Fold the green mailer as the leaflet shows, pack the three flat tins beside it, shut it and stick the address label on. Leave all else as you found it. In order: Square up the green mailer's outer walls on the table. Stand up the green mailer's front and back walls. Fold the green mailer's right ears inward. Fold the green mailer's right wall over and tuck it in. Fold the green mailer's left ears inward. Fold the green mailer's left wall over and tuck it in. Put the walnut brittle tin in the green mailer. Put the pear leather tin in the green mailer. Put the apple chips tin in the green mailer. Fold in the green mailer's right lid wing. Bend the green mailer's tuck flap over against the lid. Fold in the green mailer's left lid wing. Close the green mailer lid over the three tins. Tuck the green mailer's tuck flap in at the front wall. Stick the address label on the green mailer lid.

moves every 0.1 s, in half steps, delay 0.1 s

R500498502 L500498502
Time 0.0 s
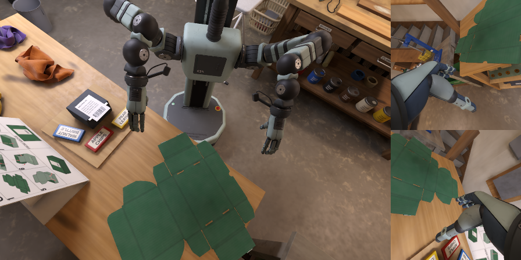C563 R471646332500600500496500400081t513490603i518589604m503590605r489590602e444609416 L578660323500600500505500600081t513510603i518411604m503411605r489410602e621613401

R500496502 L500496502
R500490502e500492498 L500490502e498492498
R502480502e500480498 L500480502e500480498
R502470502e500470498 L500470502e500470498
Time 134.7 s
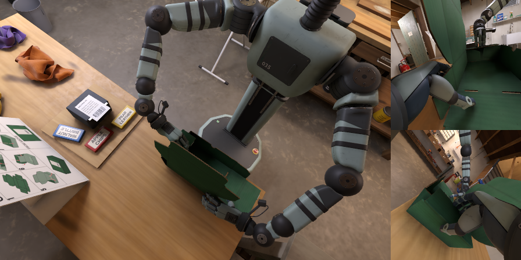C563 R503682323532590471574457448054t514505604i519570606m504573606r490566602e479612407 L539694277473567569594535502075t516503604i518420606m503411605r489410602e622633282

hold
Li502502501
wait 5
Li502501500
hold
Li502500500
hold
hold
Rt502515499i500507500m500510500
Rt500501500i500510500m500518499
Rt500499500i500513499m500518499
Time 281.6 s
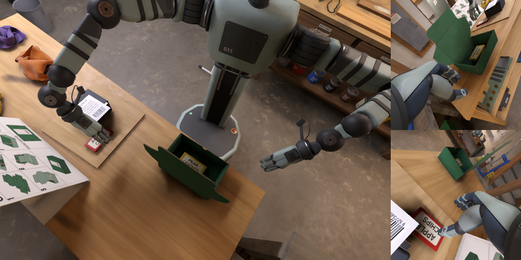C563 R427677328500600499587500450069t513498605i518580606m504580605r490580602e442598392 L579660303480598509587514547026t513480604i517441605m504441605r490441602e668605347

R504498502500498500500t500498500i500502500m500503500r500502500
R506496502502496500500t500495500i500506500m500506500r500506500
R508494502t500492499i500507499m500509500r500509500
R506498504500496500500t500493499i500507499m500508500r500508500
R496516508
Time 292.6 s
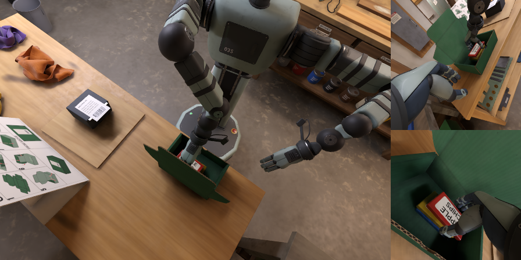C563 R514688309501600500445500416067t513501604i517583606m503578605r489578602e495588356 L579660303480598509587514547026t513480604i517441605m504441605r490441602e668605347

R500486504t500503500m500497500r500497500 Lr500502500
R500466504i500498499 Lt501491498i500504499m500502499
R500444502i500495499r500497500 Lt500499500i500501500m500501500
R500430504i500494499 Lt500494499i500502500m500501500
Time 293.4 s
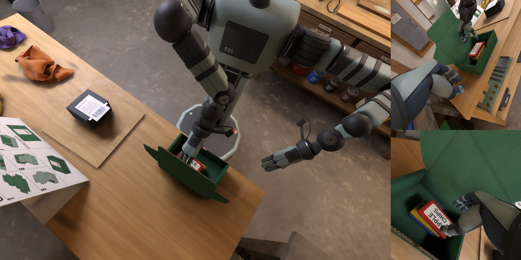C563 R514671309501600499445500416058t513505604i518576606m503575605r489575602e492576360 L579660303480598509587514547009t514467602i517448604m504445604r490443602e668605347

R445478549489492479500t500496500m500501500
R431478563487490473500i500498499 Lt499508502
R426476570485488471500 Li500499500
R428478572486488469500e341526630
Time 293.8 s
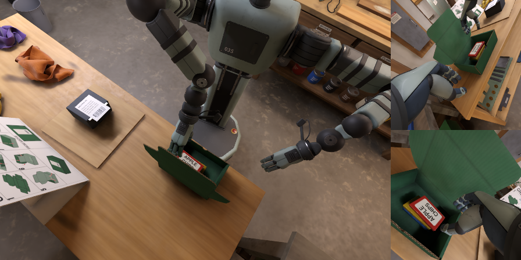C563 R505666317514599493450501413055t513506605i518574606m503573605r489575602e473571371 L579660303480598509587514547021t513477604i517444606m504444605r490443602e668605347

R428478568485488471500e356542653
R426478568485488471500e385542674
R431478567485490471500e417548676
R443482557487490475500e442566659
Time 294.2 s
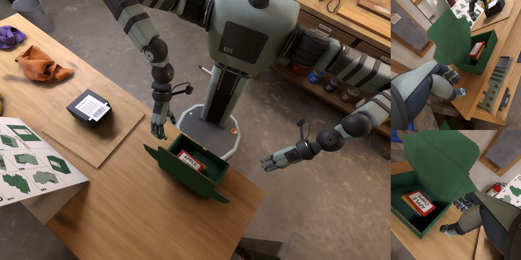C563 R490661331535592485458501409057t513505604i518574605m503574605r489575602e443577403 L579660303480598509587514547022t512478604i517444605m504443605r490443602e668605347

R462488540491492482500
R481496519
R496498504
hold
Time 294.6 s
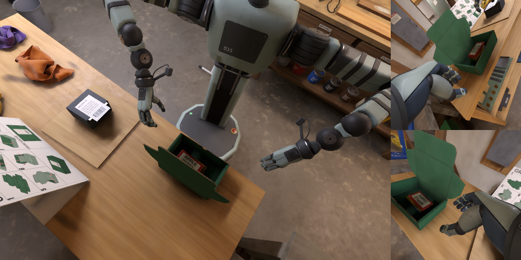C563 R482658340548585480463500407057t513505604i518574605m503574605r489575602e435588427 L579660303480598509587514547022t512478604i517444605m504443605r490443602e668605347

hold
hold
hold
R500500504 L500496504
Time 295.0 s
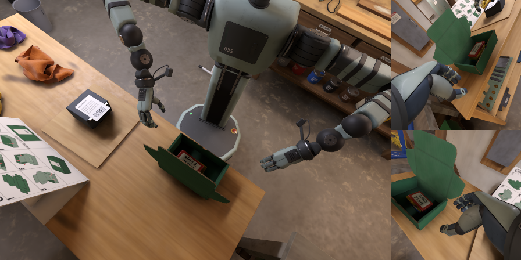C563 R483658339548586481463500407057t513505604i518574605m503574605r489575602e435588427 L579660303480598509587514547022t512478604i517444605m504443605r490443602e668605347

hold
hold
hold
B500503496
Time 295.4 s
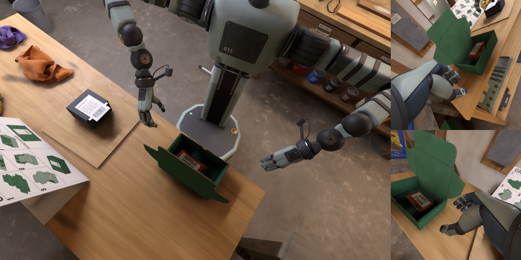C563 R482658340548586481463500407057t513505604i518574605m503574605r489575602e435588427 L579660303480598509587514547022t512478604i517444605m504443605r490443602e668605347

B502514484
R502498502 B505529468
B507542454
B508548448
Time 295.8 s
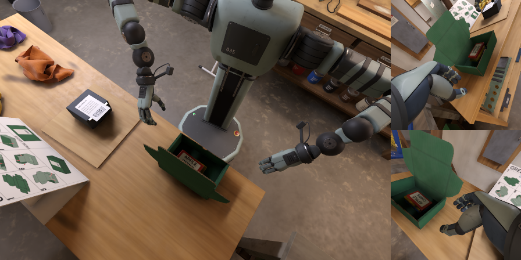C563 R483658342547585477457500410057t513505604i518574605m503574605r489575602e440588430 L577659299481598510590513541022t512478604i517444605m504443605r490443602e669605339

B508547449
B506538459
B504523474
hold
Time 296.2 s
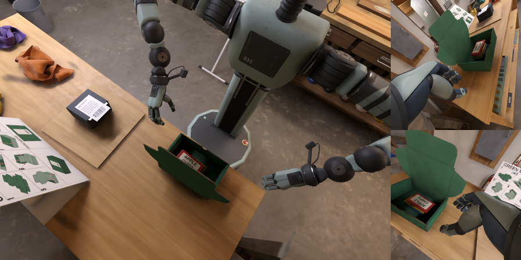C563 R491658341543586472445500417057t513505604i518574605m503574605r489575602e461588438 L578661286482597513595514528022t512478604i517444605m504443605r490443602e672605312

hold
hold
hold
hold
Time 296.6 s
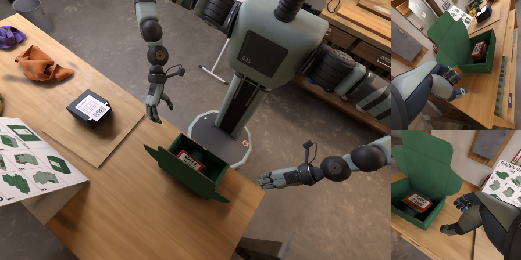C563 R488658343543585471444500417057t513505604i518574605m503574605r489575602e460588438 L575660288483598512595513528022t512478604i517444605m504443605r490443602e672605311

hold
hold
hold
hold
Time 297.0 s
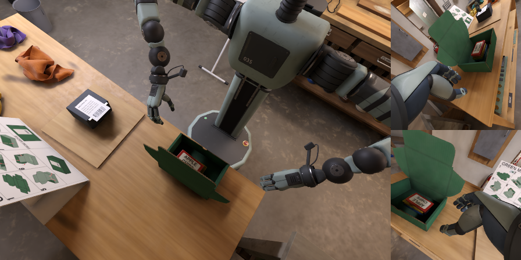C563 R489658342543586471445500417057t513505604i518574605m503574605r489575602e460588438 L576660287482598513595514528022t512478604i517444605m504443605r490443602e672605312

hold
R483510481493500490500 L477508517506488506500
R462520458485500479500 L452516534511476511500
R443530445481498471500 L434522547513470515500
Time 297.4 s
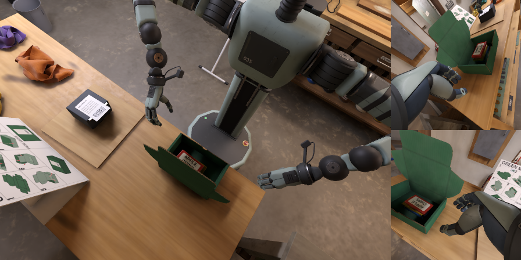C563 R487659339547582468444500417057t513505604i518574605m503574605r489575602e460589437 L573661289479597514593515534022t512478604i517444605m504443605r490443602e672605311

R435532441480498469500 L423524552515466517500
R443530445479500471500 L421528556517464519500
R458522456481500475500 L423528556517462519500
R479512477 L425526556517462519500
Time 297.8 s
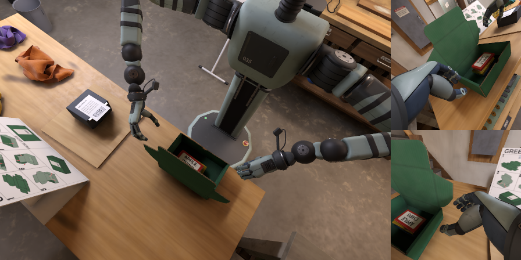C563 R474665326565564458445500416057t513505604i518574605m503574605r489575602e457597427 L554668301461590519577520561022t512478604i517444605m504444605r490443602e660607302

R494502494496500496500 L425526556515464519500e410546453
L429532552513466519500e406562461
L440536545513470517500e413572476
L463542526507482510500e442564491
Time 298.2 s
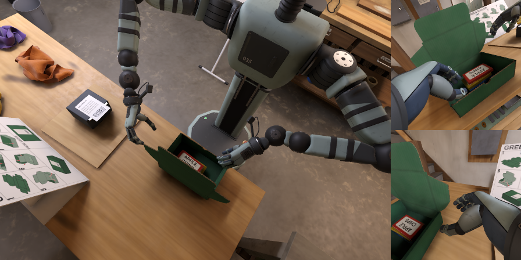C563 R473666325566562457445500416057t513505604i518574605m503574605r489575602e457598426 L538674313446582517557521580022t512478604i517444605m504444605r490443602e641618293

L488546509502492504500e472552503
L500548502e490542507
L502544502
L502528500
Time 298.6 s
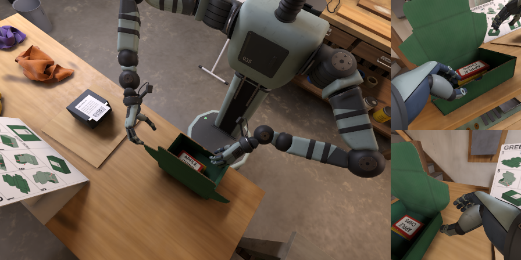C563 R473665325566562457445500416057t513505604i518574605m503574605r489575602e457598426 L536684314444581516554521582022t512478604i517444605m504444605r490443602e637628295

hold
hold
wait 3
R504498498 L504500500
L504500498
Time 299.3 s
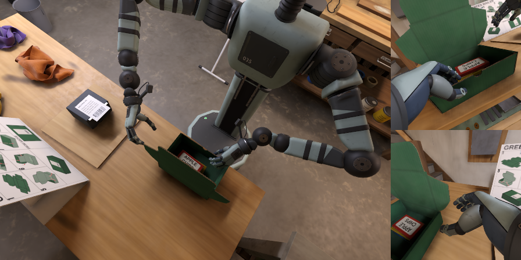C563 R473666325566562457445500416057t513505604i518574605m503574605r489575602e457598425 L536685314444581516554521582022t512478604i517444605m504444605r490443602e637629295

R502498498
hold
hold
hold
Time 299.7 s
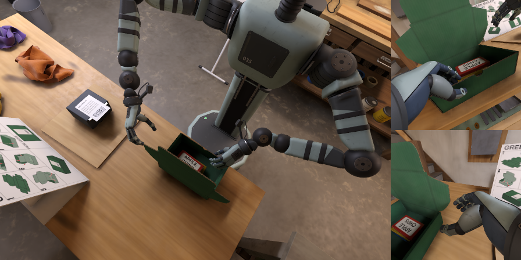C563 R473666324566562457445500416057t513505604i518574605m503574605r489575602e457598425 L536685313444581516554521582022t512478604i517444605m504444605r490443602e637629295

R487498477 Lt500496500i500504500m500503500r500504500
R468498450 Lt500495500i500505500m500505500r500505500
R455498430 Lt500495500i500506500m500505500r500505500
R454498424 Lt500495500i500506500m500505500r500506500
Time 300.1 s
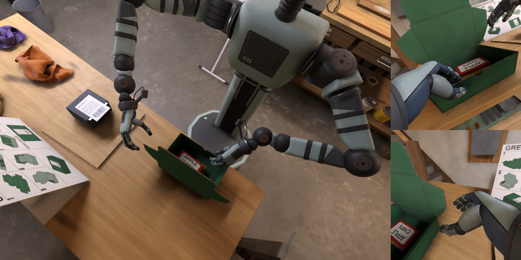C563 R469666318566562457445500416057t513505604i518574605m503574605r489575602e457598420 L536685313444581516554521582015t513475604i517447606m504447605r490446602e637629295

R468496424 Lt500498500i500506500m500505500r500505500
R489496433 Lt500501500i500506500m500505500r500506500
R518498453 Li500506500m500505500r500506500
R536496470 Lt500501500i500505500m500505500r500506500
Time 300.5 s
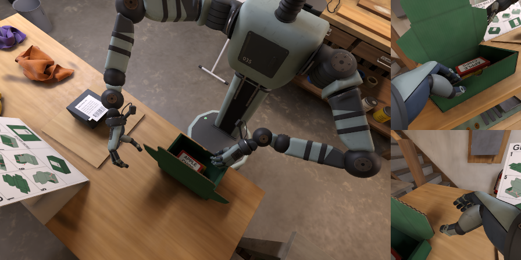C563 R463666302566562457446500416057t513505604i518574605m503574605r489575602e459600404 L536685313444581516554521582008t512474605i517454606m504452605r489453602e637629295

R529498489 Lt500499500
R512498499 L502500504t501487496i500507497m500503498
L500506504t500497500i500501500m500502500
L500512506t500498500
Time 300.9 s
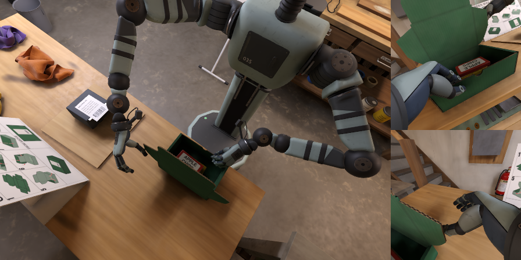C563 R468666300566562457445500416057t513505604i518574605m503574605r489575602e460600401 L537685313444581516554521582000t513471604i518458605m504457605r489458602e637629295

L502516506t501486495i499510496m500503498r500504500
L500516506t504471486i498520490m501508495
L502512506502500500500t506463477i497525486m501511493
Lr502507496
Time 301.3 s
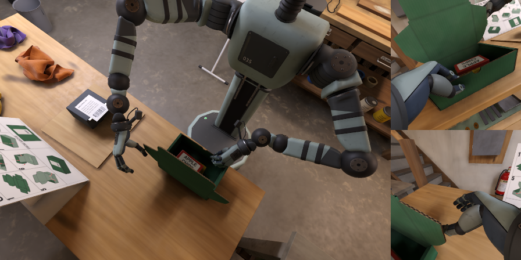C563 R468665299566562457445500416057t513505604i518574605m503574605r489575602e460600401 L536688314443581516553521582000t514468603i518458605m505459604r489459603e636630295

Lt505465478i497525485m500511494r502508496
hold
Lr501507496
hold
L502510504
L502514504
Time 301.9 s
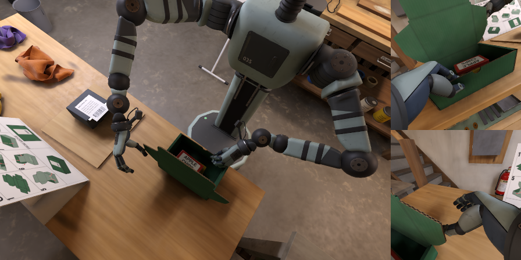C563 R468666300566562457445500416057t513505604i518574605m503574605r489575602e460600401 L536688314443580517553521582000t514467603i518458605m503459604r489460602e636630295

L502516504
hold
hold
R513500519t500502500i500499500m500498500r500498500
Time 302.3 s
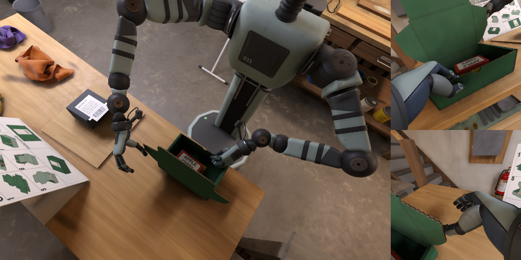C563 R468665300566562457445500416057t513505604i518574605m503574605r489575602e460600401 L536688314443580517553521582000t514467603i518458605m503459604r489460602e636631295

R526500537498500498500t500504500m500499500
R532502544t500513500i500493500m500496500r500498500e490502540 Lt504465478m501510495r502508496
R532506540t501522497i500487499m500493499
R536510536t500496500i500499500m500499500
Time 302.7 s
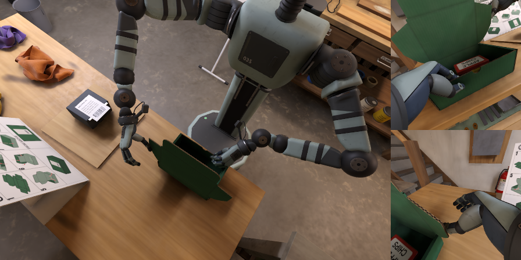C563 R474666307566561456445500416039t513517604i518568605m503570605r489573602e458599408 L536688314443580517553521582000t514467603i518458605m505459604r487461602e636631295

R541512530t500488500i500504500m500502500
R543506516t499479501
R546500504t499483500 Lt503465478r504509495
R543494490t500485499
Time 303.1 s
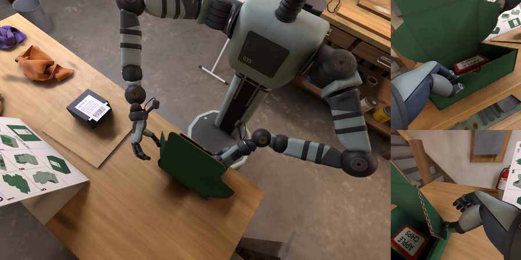C563 R482667311566561456445500416049t512510605i518571605m503572605r489573602e458599410 L536688314443580517554521582000t514468603i518459605m506459604r487461602e636631295

R537490478t501487499
R527488471
R521488473
R513492485t503500500
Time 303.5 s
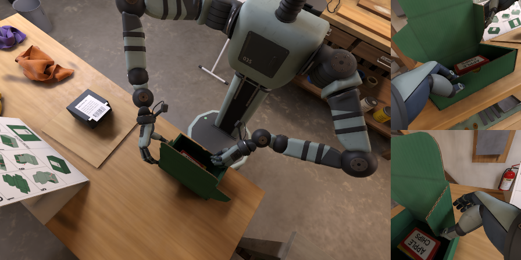C563 R488666306566561457446500416061t510498603i518572605m503572605r489573602e459598405 L536688314443580517553521582000t514468603i518458605m506459604r488461602e636631295

Rt504502500
Rt504504501
R500498500t504505501 Li497525485r504510494
Rt504506501
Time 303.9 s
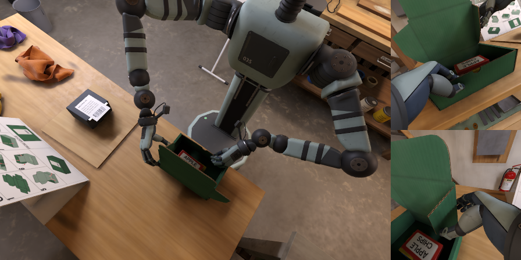C563 R488665305566561457446500416059t512500604i518572605m503572605r489573602e459598405 L536688314443580517553521582000t514467603i518458605m506459604r488461602e636631295

Rt502503500i500499500m500499500r500499500
R504500500t501505500i500496500m500495500r500495500 Lm499510494r501507495
R510500503t500506500i500495500 Lr499506496
R514500503t500507500i500495500m500495500r500495500
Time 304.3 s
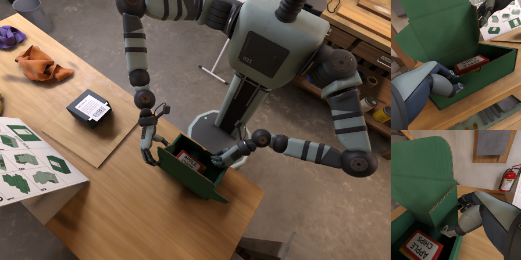C563 R489665305566561457445500416053t512504604i518570605m503569605r489570602e459598405 L536688314443580517553521582000t514467603i518458605m504459604r492460602e636631295

R512502499502500502500t500507500i500495500m500495500r500495500 Lt502466479m501509495r500506496
R512502497t501506500i500495500m500495500r500495500 Lr502508495
R510500497t501506500i500495500m500495500r500495500
R510500497i500495500m500495500r500495500 Lr501507496
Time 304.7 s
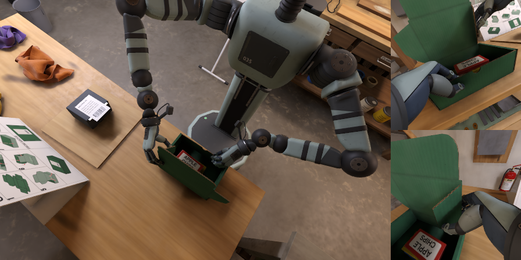C563 R491665305566562457445500416041t512510604i518564605m503563605r489564602e459597403 L536688314443580517553521582000t513467603i518458605m503459604r490460602e636631295

R510500495t501500500i500499500m500498500r500495500
R510500495t501506500i500497500r500495500
R510500495t502513499i500495499m500498499r500498500
R510500495t502518498i500491498m500497499r500497499
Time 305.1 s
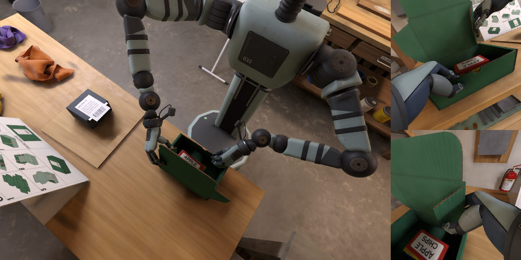C563 R493665304566562457445500416034t512514604i518560605m503561605r489560602e460597402 L536688314443580517553521582000t513467603i518458605m503459604r489460602e636631295

R510500495m500497499r500496499
R508498494t501513497i500489498m500493499r500495499
R508498494i500489498
R506498496t500508498m500494499r501496499
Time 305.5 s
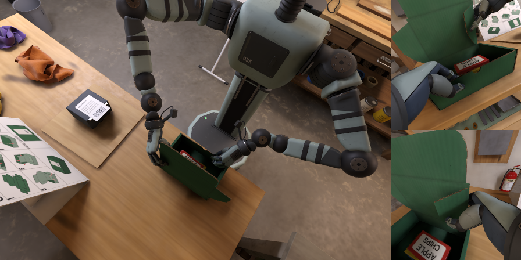C563 R494665303566562457445500416016t513526603i518553604m503555604r489556602e460597400 L536688314443580517553521582000t513467603i518458605m503459604r489460602e636631295

R506500496t500508498i500491498m500495499r500499500
R504500496t500508498m500496500
R504500494t501508498i499493498m500496500
R502500492r500499500
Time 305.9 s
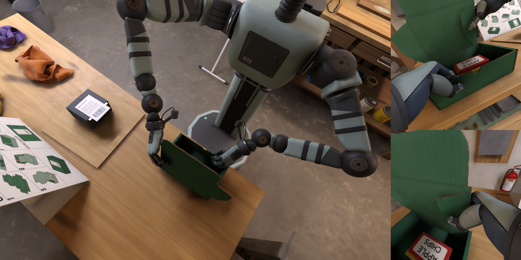C563 R495665302566562457445500416006t512531602i518548603m503550604r489555601e461597399 L536688314443580517553521582000t513467603i518458605m503459604r489460602e636631295

R502500492t501506499i500494499m500497500
R502498494t501507498
Rt501508498i500493498m500497499
Rt501509498i499492498m500496499
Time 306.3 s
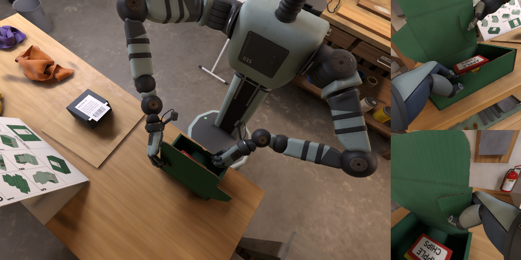C563 R495665300566562457445500416005t511531603i517547604m503549604r489554601e461597398 L536688314443580517553521582000t513467603i518458605m503459604r489460602e636631295

hold
Rt501508498i500494498
R500500502t501503499i500497499m500499499
R496500506t500500499i501500499m500501499
R493500512t500499500i500501500m500501500r500501500
R489502519m500501500r500502500
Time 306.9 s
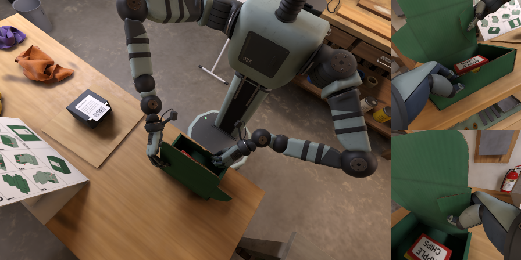C563 R494665301566562457446500416007t512529603i517548605m503550604r489554601e461597399 L536688314443580517553521582000t513467603i518458605m503459604r489460602e636631295

R487502525t500499500i500500499m500501500
R485500529t500499499i500501499m500501499r500503500
R480500531t501495499i500505499m500505499r500505500 Lt501466479i497526484r502508496
R472500533t501493500i500507500m501506499
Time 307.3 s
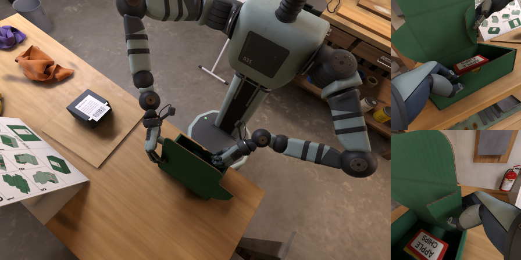C563 R492665305566562457446500416015t511526603i518552605m503554605r489556601e460597403 L536688314443580517553521582000t513467603i518458605m503459604r489460602e636631295

R466502532t502492501i500507500m501505500r500503501
R463498528t501495501i500505500m501503500
R469472518t500499501m500501500r500499501
R482438507i499500500m500499500r500499500e500472530
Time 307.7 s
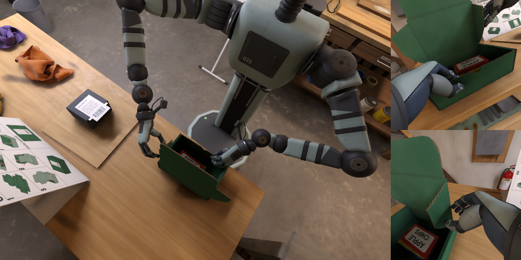C563 R484664312566562457445500416030t513518604i518561605m504560605r489560602e458596411 L536688314443580517553521582000t513467603i518458605m503459604r489460602e636631295

R492412498500502508500i500498500e505458528
R496400494499502516500t500501500
R507406486500504530500
R515426481502506546500
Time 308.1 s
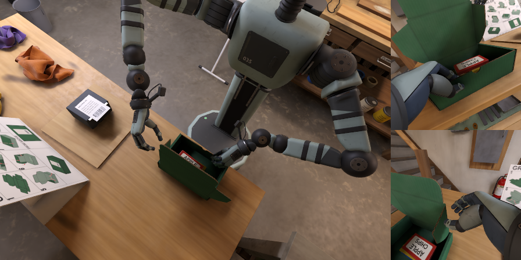C563 R483647311560567456445495417027t512519604i518559605m504559605r489559602e459588416 L536688314443580517553521582000t513467603i518458605m503459604r489460602e636631295

R523442475499506554500
R527452471499508556500
R542466466499510556500
R560482461497514554500
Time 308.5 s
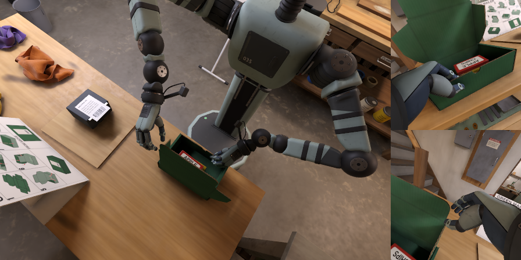C563 R487636305528584454446474420027t512520604i518559605m504559605r489559602e466573410 L536688314443580517553521582000t513467603i518458605m503459604r489460602e636631295

R570494457495514550500
R568500461496512544500
R547500476497508528500
R520500493
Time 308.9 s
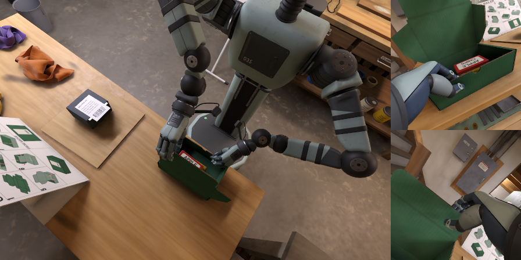C563 R499635297494587451452454425027t512520604i518559605m504559605r489559602e485561387 L536688314442580517553521582000t513467603i518458605m503459604r489460602e636631295

R500500502
hold
hold
hold
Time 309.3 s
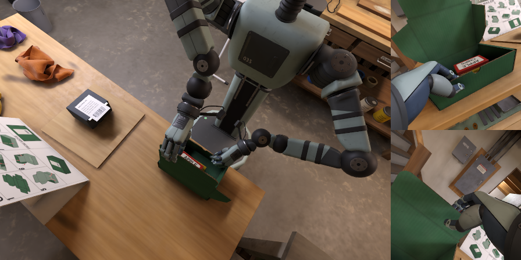C563 R500635296492586450452453426027t512520604i518559605m504559605r489559602e489560382 L536688314443580517553521582000t513467603i518458605m503459604r489460602e636631295

R498502502
hold
hold
hold
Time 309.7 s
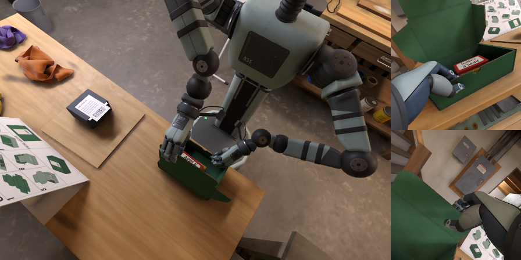C563 R500635296492586450452453426027t512520604i518559605m504559605r489559602e489560382 L536688314443580517553521582000t513467603i518458605m503459604r489460602e636631295

R504502508494500504500t500502500m500498500r500497500e494508494 Li497527483
R505506512488498507500t500504500i500497500m500496500r500495500e497512490 Lt500467479
R503506510490498505500t500504500r500495500
Rt500504500m500496500r500495500
